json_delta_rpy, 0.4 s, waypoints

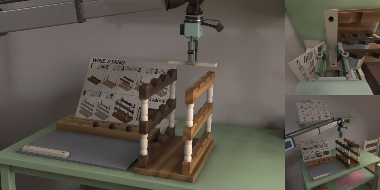R 999 322 1118, 0 0 -100, 0 -100 0, 25. Camera 1332 -1122 1336, -33 92 -23, 94 34 1

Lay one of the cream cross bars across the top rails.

{"arm": {"position": {"x": -0.3, "y": 0.2, "z": -5.2}, "rotation": {"roll": 0.8, "pitch": 0.0, "yaw": 0.2}, "grip": 0.00}}
